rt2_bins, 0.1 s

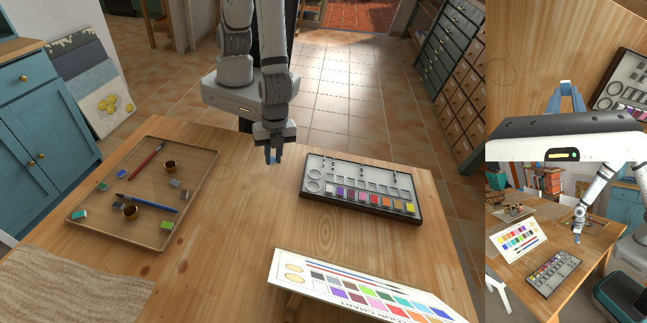R 367 328 71, 0 8 -100, -62 78 6, 19. Camera 866 519 574, -62 -36 -70, -52 86 1

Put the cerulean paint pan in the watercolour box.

0 122 146 128 129 128 123 215
